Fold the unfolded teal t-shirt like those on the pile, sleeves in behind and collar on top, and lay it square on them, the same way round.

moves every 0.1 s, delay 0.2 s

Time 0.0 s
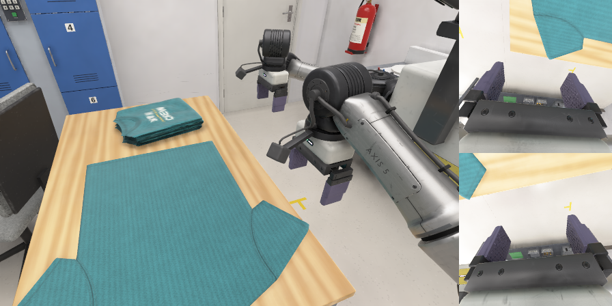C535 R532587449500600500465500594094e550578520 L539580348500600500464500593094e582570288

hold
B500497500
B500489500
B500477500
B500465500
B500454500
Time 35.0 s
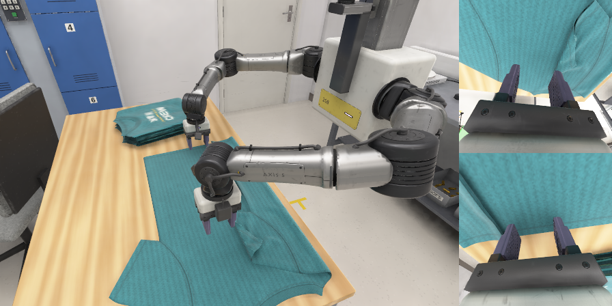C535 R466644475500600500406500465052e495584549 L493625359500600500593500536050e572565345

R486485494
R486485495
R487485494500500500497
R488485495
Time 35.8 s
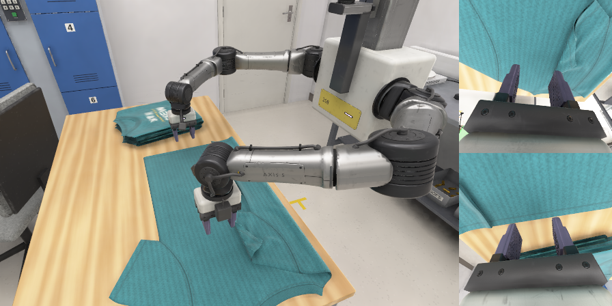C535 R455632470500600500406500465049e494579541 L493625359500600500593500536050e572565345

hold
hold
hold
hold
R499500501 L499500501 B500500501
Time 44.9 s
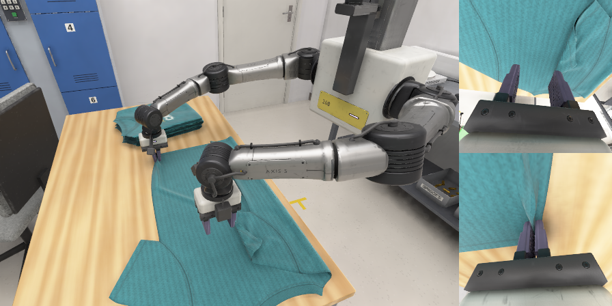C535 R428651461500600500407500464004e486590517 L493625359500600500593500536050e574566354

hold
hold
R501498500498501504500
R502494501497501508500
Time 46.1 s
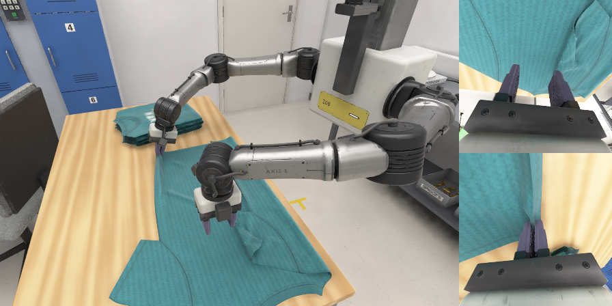C535 R431644462464593487413462467004e486586538 L493625359500600501593500536050e574566354

R507492502493500516500
R508494503494500515500
R508494503495500514500
R507494503495500513500
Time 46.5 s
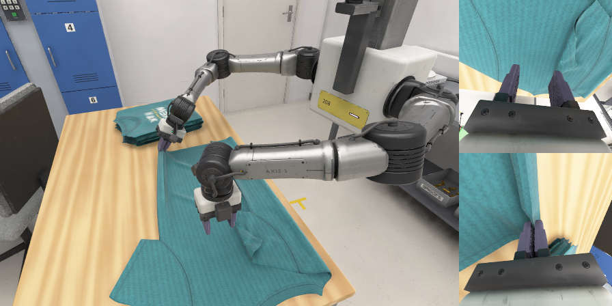C535 R434641463444580479425441472004e488585547 L493625359500600500593500536050e574566354

R506495502495500512500
R505497502496500510500
R503499501498500506500
R501500501
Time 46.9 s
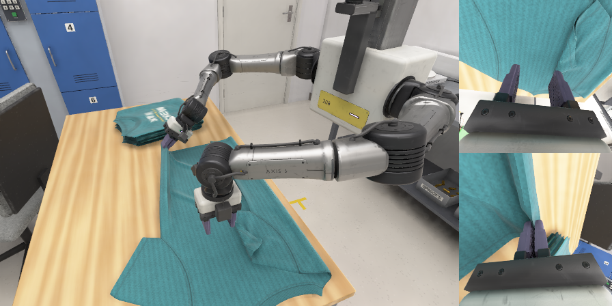C535 R437639464432568474436427476004e490587552 L493625359500600500593500536050e574566354

hold
hold
hold
hold
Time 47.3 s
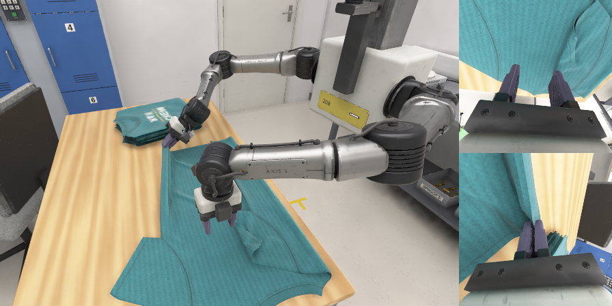C535 R437639464431567474437426476004e490588552 L493625359500600500593500536050e574566354

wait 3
R500500499
L501500499 B500500499
R500500497500499501500 L502500498 B500500498
R500500496 L503500497500499500500 B500500496
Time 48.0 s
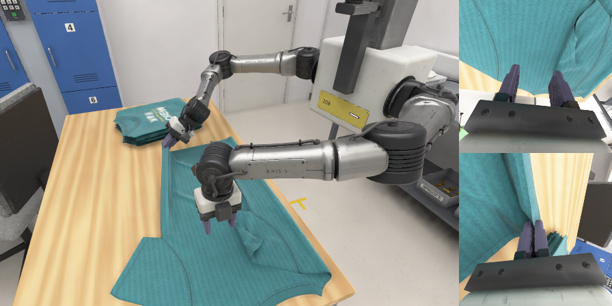C535 R437639464431567474437426476004e490588552 L493625359500600500593500536050e574566354

R500500494 L504500496 B500501495
R500500493500499500500 L504500496500499500500 B500501494
R501500491500498500500 L506500494500498500500 B500501493
R501500490 L507500493 B500501492
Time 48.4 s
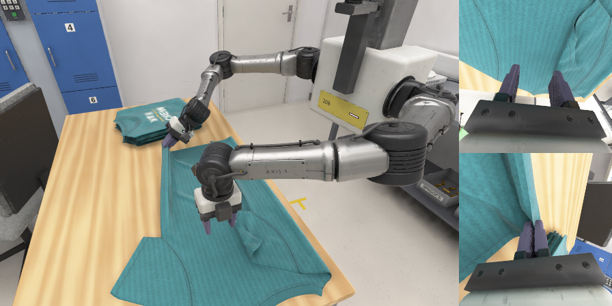C535 R437639464430567474437426476004e491588552 L493625359500600500593500536050e574566353

R500499490500498500500 L508500493500498500500 B500501491
R501500488500498500500 L508500493500498500500 B500501489
R500499486499497500500 L509500491500498500500 B500501488
R501500485e496497489 L510500490500497500500 B500501487
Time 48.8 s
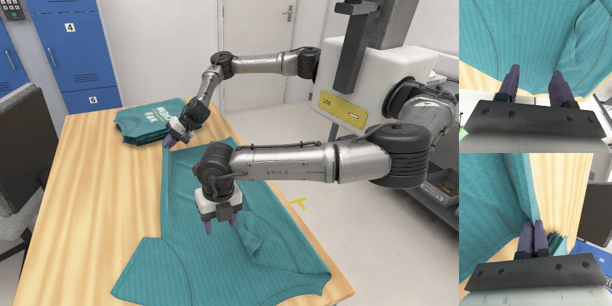C535 R438639464431567474437426476004e492588552 L494625359500600500593500536050e574565351

R501500484500497501500e496497489 L511500490500497500500 B501502486
R501500483500497501500 L512500488500497500500 B501502485
R500499482500497500500 L512499487500497500500 B500502484
R501500480500497500500 L513500487500497500500 B499502484
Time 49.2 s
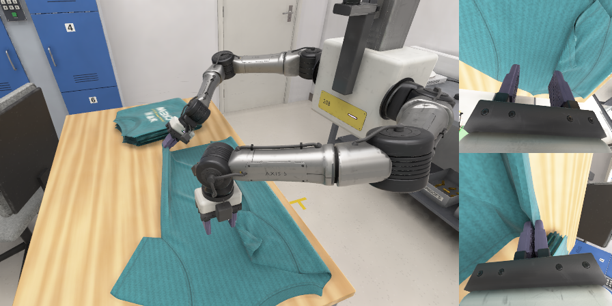C535 R437639464430567473438425476004e493588551 L493625359500600500593500536050e573565348

R502500480500496500500 L515501488500497500500e512496490 B500502483
R502500479500496500500 L515500486500496500500e513494490 B501502481
R500499477500496500500 L514499484500496500500 B500502480
R500499476500496500500 L515500485500496500500 B500502480
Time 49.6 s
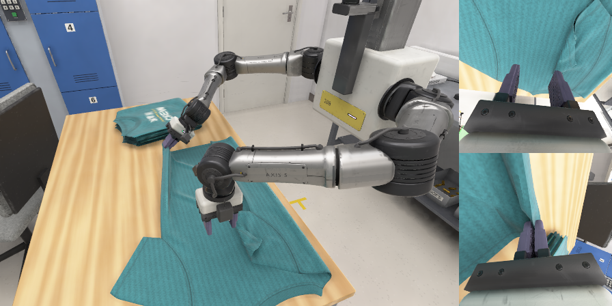C535 R438639464431567474437426476004e496588551 L494625359500600500593500536050e573564345

R502501476500496500500 L518501485500496499500 B500502479
R502500475500495501500 L518500484500495500500 B500503478
R501500474500495501500 L517499483500495500500 B500503477
R501500473499496500500 L518500482500495500500 B500503477
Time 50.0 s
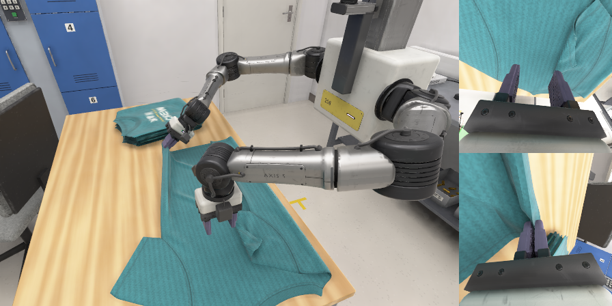C535 R438639464431567474437426476004e499589549 L494625359500600500593500536050e572564341

R501500472499496500500 L518500482500496500500 B500503477
R502500473500495500500 L519501482500495500500 B500503476
R501500472500495500500e495498479 L519500481500495500500e518496488 B500503475
R501499471500495501500 L519500481500495500500e519497488 B500503475
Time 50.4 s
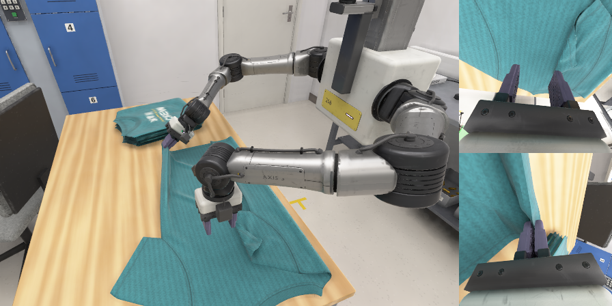C535 R438639463431567473437426476004e502590548 L494625358500600500593500536050e572564338

R501499471500495501500 L519500482500495500500 B499503475
R501500470500495500500 L520500481500495500500 B499503474
R502501470500494500500 L521500481500495499500 B500503474
R501500470500494500500 L520500480500495499500 B500503474
